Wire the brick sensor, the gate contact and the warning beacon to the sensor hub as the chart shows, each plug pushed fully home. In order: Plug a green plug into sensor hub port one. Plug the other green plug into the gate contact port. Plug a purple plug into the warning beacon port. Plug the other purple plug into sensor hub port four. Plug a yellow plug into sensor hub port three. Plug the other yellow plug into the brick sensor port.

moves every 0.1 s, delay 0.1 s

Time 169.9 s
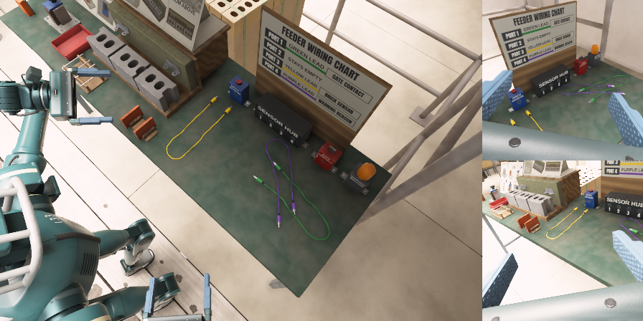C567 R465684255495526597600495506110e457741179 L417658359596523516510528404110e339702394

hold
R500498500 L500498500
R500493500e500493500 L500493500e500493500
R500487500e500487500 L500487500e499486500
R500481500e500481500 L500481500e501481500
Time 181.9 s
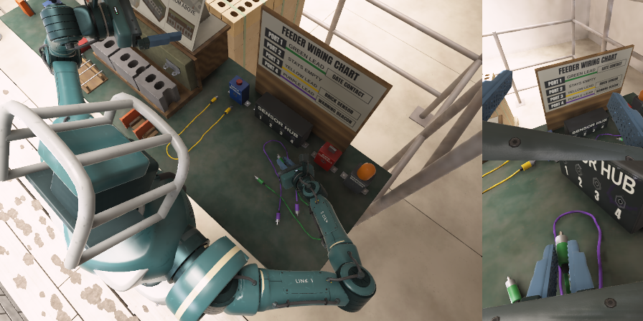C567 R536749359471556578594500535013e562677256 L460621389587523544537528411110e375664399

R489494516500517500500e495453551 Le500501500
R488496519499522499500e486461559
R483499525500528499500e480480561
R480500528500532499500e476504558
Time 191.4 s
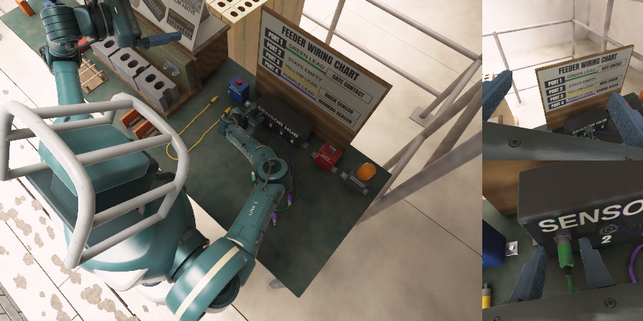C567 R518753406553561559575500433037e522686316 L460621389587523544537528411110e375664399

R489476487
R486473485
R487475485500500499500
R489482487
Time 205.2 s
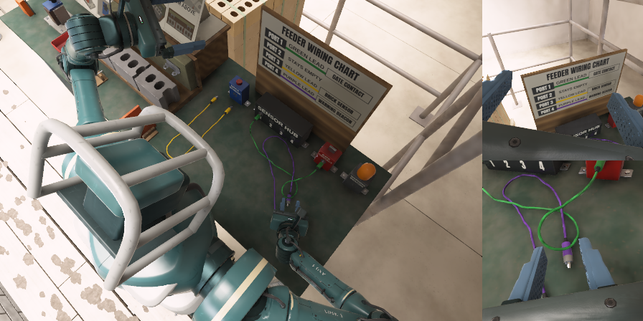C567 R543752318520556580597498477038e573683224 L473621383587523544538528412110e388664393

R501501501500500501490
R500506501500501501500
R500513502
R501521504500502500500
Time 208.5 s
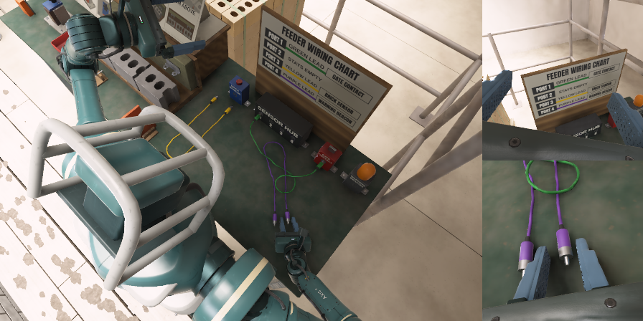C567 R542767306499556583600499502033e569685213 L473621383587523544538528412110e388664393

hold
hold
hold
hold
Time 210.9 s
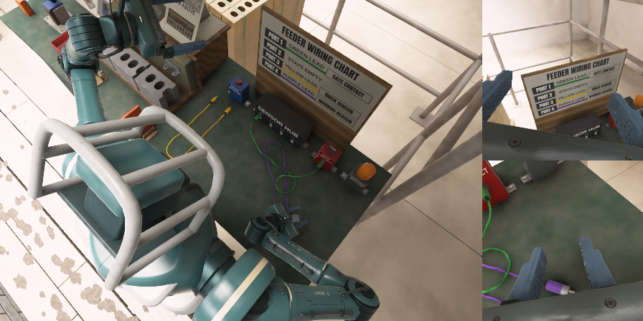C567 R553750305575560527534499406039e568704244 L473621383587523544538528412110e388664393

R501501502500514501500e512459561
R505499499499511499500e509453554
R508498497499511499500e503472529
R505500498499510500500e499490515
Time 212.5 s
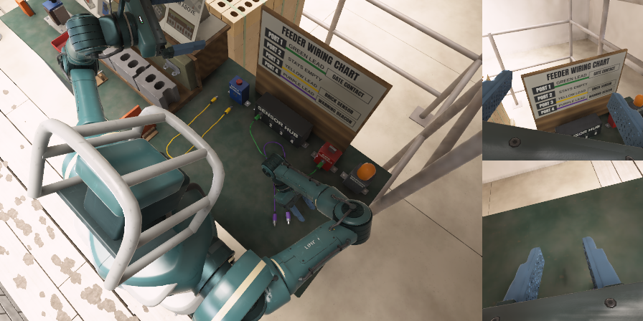C567 R556750307549563440423499436045e563677287 L473621383587523544538528412110e388664393

R487502505501531501504e493496511
R486503505501531501500e494500509
R484503506501530501500e496503505
R484502506501527500500
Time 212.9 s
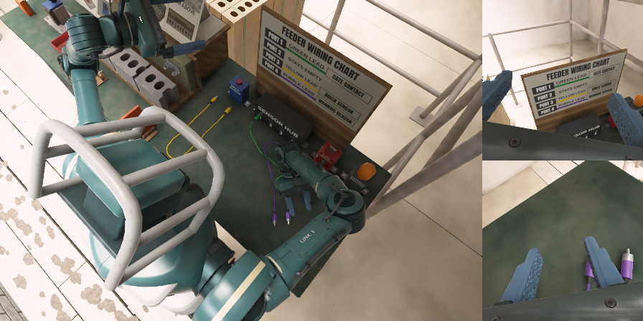C567 R550751310517564425403499477049e560676291 L473621383587523544538528412110e388664393

R484502506500523500500
R488502505500515500500
R491501505500508500503
hold
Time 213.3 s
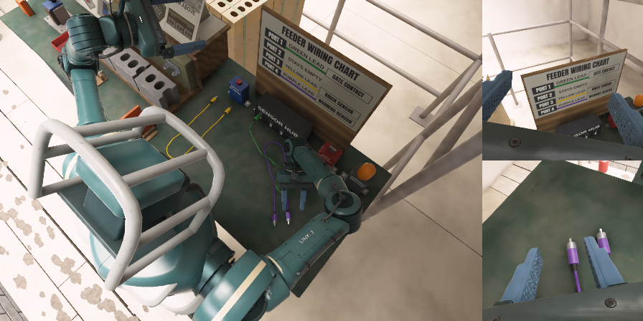C567 R544752312499565424400499501049e560679291 L473621383587523544538528412110e388664393

hold
hold
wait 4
R500501499
hold
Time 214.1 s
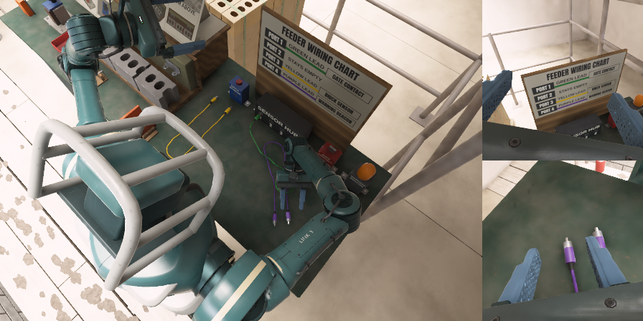C567 R544752312498565424400499501052e560679291 L473621383587523544538528412110e388664393

hold
hold
R499505499501500500485
R499511497
R499520495501501500500
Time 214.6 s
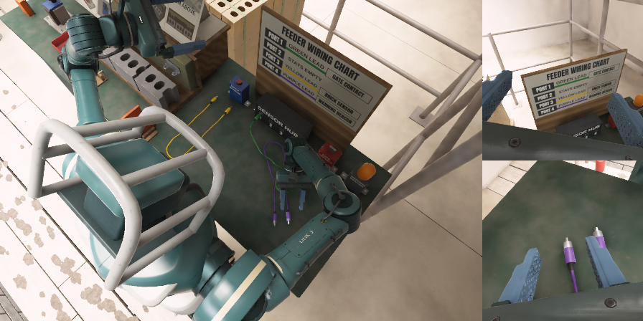C567 R544753312498565424400499501044e560681291 L473621383587523544538528412110e388664393

R499525494
R499523493500501500500
R499518495
R500513496
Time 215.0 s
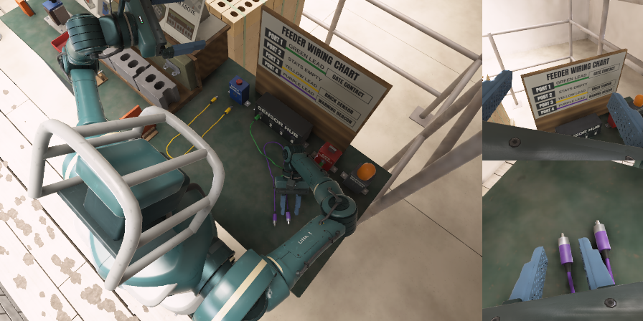C567 R543763309497565424400499503037e559686290 L473621383587523544538528412110e388664393

R499509497
hold
R500501500
R500500500500500500462
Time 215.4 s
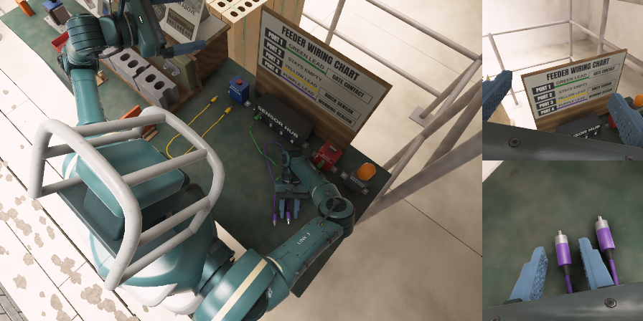C567 R543766308497565424400499503037e558688290 L473621383587523544538528412110e388664393

hold
R500500500
hold
hold
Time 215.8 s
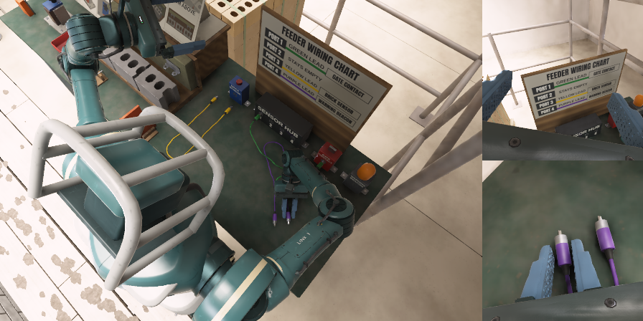C567 R543766308497565424400499503014e558688290 L473621383587523544538528412110e388664393

hold
hold
hold
R503491500500499500500e503490499
R507482501500496500500e505484499
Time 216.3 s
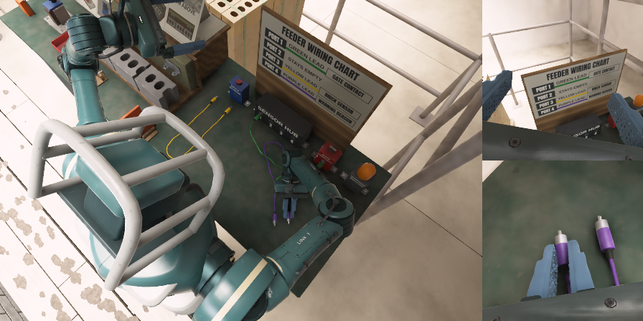C567 R544765308498565424400499502013e559687290 L473621383587523544538528412110e388664393

R512475501501486500500e505479502
R516473501500475500500
R519475502500469500500
R520479503500468500500
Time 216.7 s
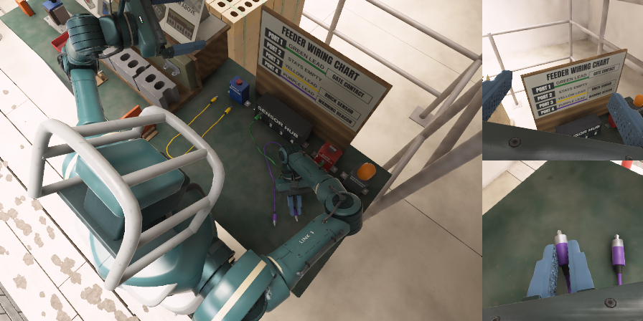C567 R550754309521566428404499471013e561677290 L473621383587523544538528412110e388664393

R520483504500468500500
R521486504500467500500e503477498
R521489505500467500500e504478497
R522491505500467500500e505478493
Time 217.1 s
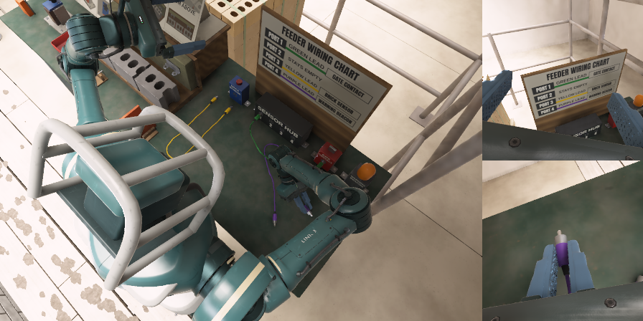C567 R559747311553566447430499429013e562667289 L473621383587523544538528412110e388664393

R521494506500468500500e507481489
R521495506500468501500e506481489
R521497507500468501500e510487482
R520498507501468500500e517499470
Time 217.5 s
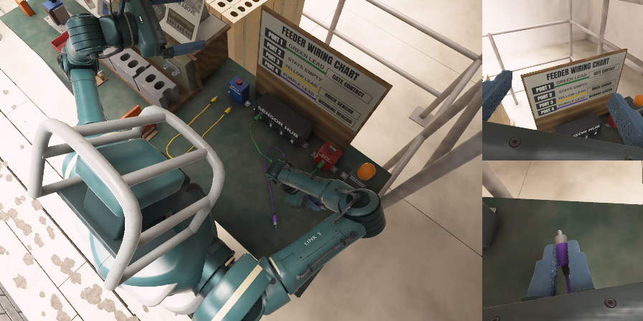C567 R568745313571566476470498405013e566660284 L473621383587523544538528412110e388664393

R519500507501468500500e521509460
R519500507501468500500e521512452
R519500508501468500500e519512446
R520500508501467500500e515511441
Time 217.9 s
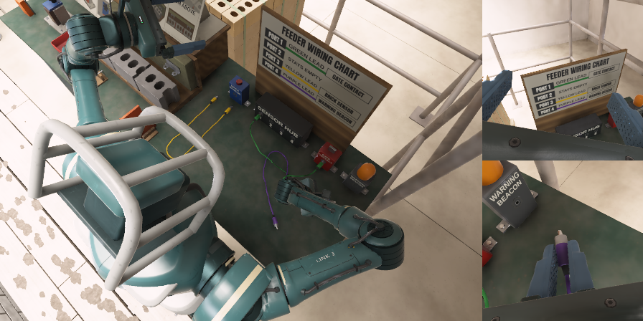C567 R576745316574567512517498402013e574664264 L473621383587523544538528412110e388664393

R520502508501467500500e511512436
R520505508501467500500e505514434 Le501500500
R522510509501467500500e499515440
R523515510501470500500e496515451
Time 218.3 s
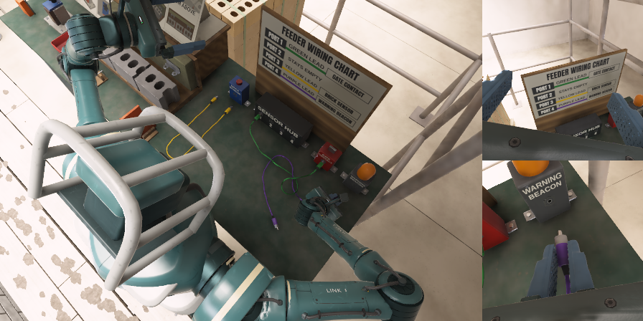C567 R585748320559567545561498421013e577670238 L473621383587523544538528412110e388664393

R525520513501481500500e497516477
R526521516500492500500e499515503
R520513516e501507514
R513505512e501502512
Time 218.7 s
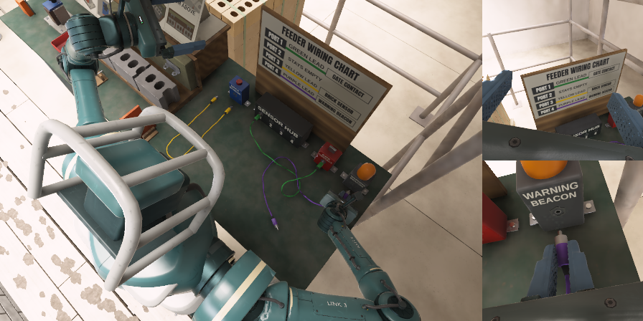C567 R595755326551567555575498434013e576675236 L474621383587523544538528412110e388664393

R506501507e501499507
R502500502
hold
hold
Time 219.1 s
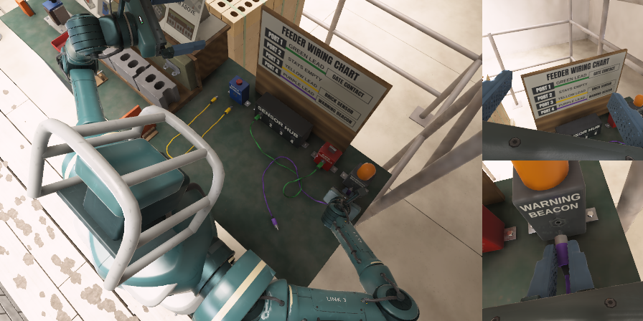C567 R596755327551567555574498433013e577675237 L473621383587523544538528412110e388664393

R501500501
R502500502501501500500
R503500504501502500500
R503500504501502499500
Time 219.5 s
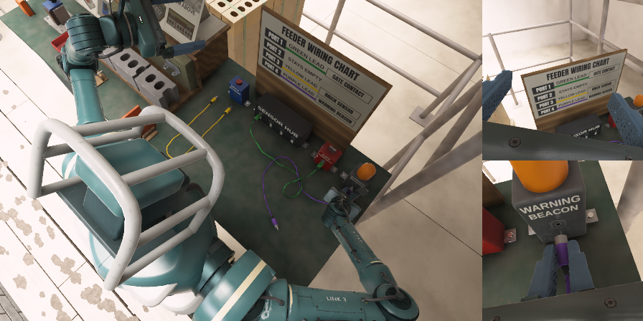C567 R597755328551566555573499432013e577675238 L473621383587523544538528412110e388664393

R504500504
R504500503
R503500503
R503499503
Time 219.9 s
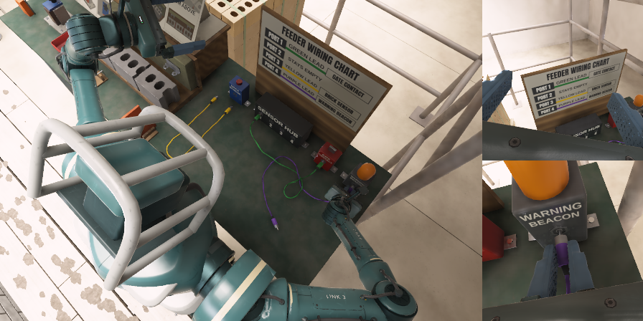C567 R598755330552565555573499432013e577676240 L473621383587523544538528412110e388664393

R505500504
R506500505
R506500505
R507500506
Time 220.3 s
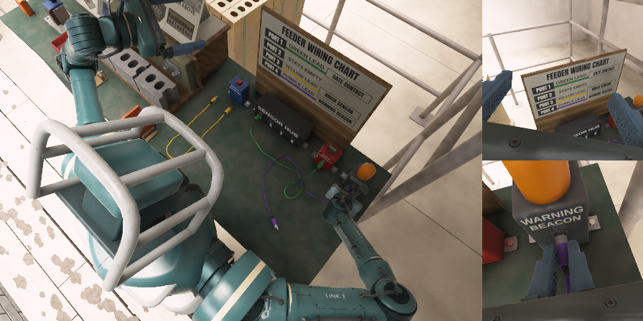C567 R599755331552566554573499432013e577676241 L473621383587523544538528412110e388664393

R508500507
R509500508
R508500507
hold
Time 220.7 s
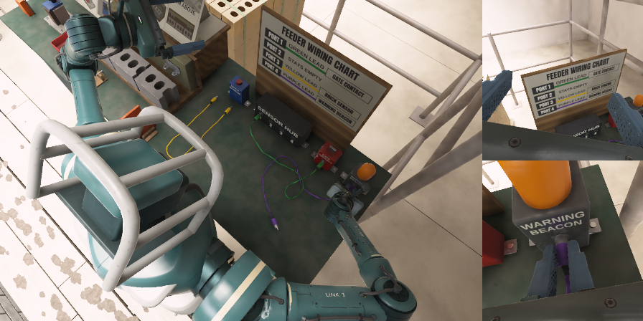C567 R600755331552566554573499432013e577676242 L473621382587523544538528412110e388664393

hold
hold
R504500503
R502500501
R500500500
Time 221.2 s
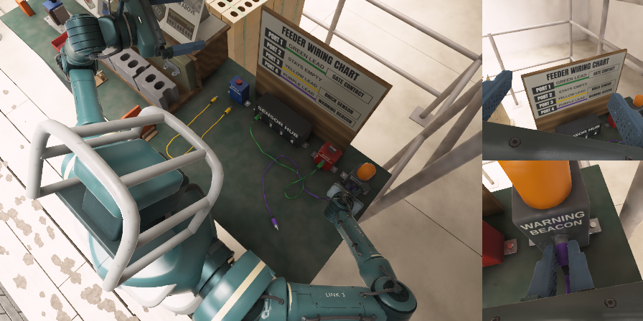C567 R600755331552566554573499432013e577676241 L473621383587523544538528412110e388664393

R500500499
hold
hold
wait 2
R500500499500501500524
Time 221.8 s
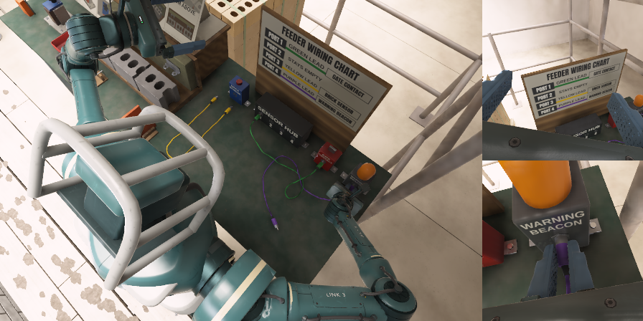C567 R600755331552565555573499432013e577676241 L473621383587523544538528412110e388664393

hold
hold
hold
R499498500
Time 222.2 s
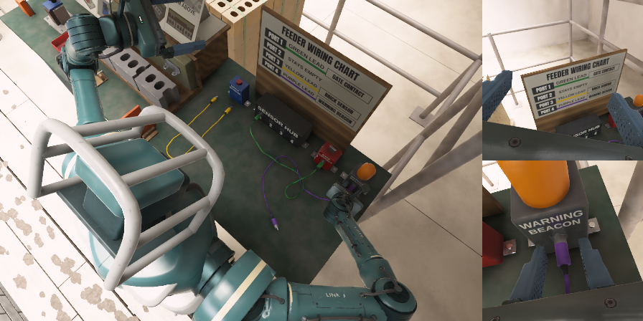C567 R600755331553565554572499431037e577676241 L473621383587523544538528412110e388664393

R496492497
R493484493
R488470491500499500500
R484459491
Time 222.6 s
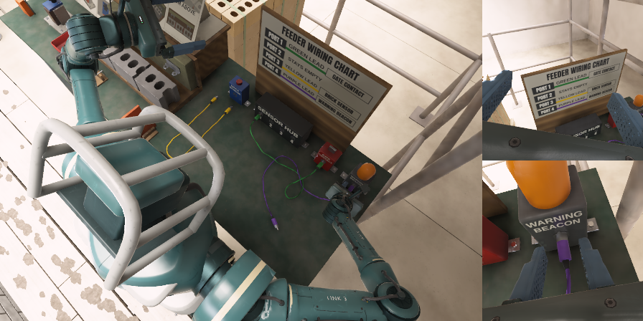C567 R597748329552566554573499431037e577672236 L474621383587523544538528412110e388664393

R482455495500498500500
R484459500
R489471503
R494483503500499500500
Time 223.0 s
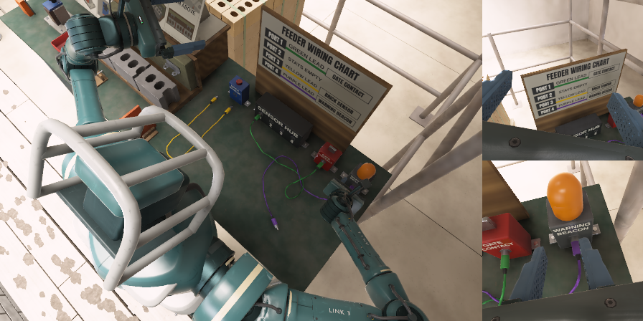C567 R590732328551566555574499433037e576665231 L473621383587523544538528412110e388664393

R497491502e500492501
Re500494502
hold
hold
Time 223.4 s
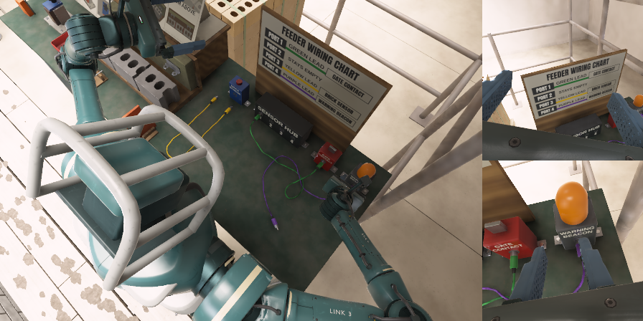C567 R589730328551566556574499433037e576663231 L473621383587523544538528412110e387664392

hold
hold
L501501500
L505504499500502502500
L513510497500506505500
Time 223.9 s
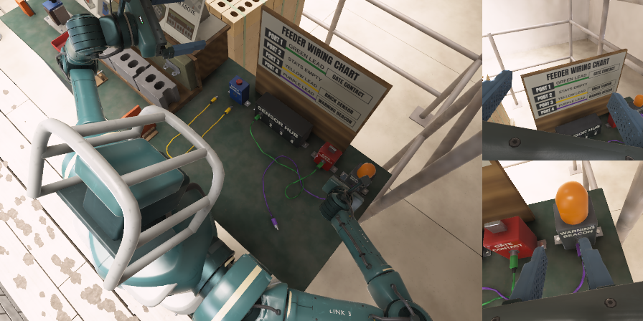C567 R589729328551565556574499433037e576663231 L474621383587524543536528411110e388664393

L522517495499510508500e510504504
L531524492499514510500e515503504
L537531487499518512500e518505505
Re500498500 L543539482498522514500e522506505
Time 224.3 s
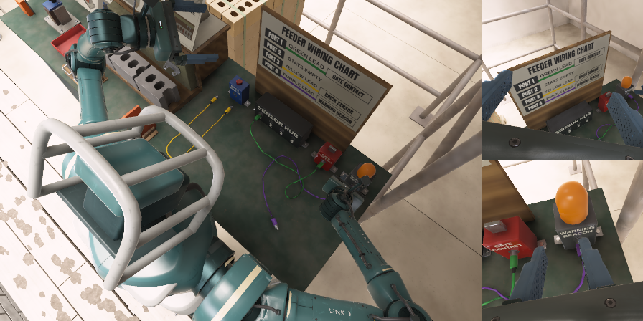C567 R589729328551565556574499433037e576663231 L487631379589537525513531406110e394666395

L546545476498524514500e526507506
L547551470497527513500e528509505
L547556465495529512500e529512504
L545561460494530511500e534512502
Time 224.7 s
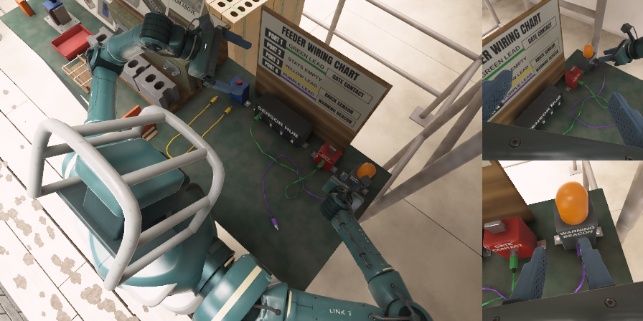C567 R589729328551565556574499433037e576663231 L507653367583555488471525408110e406669397

L542565454493531509500e536513500
L538568451492529507500e536516498
L532569449491526506500e536517496
L526569449491523504500e535516494
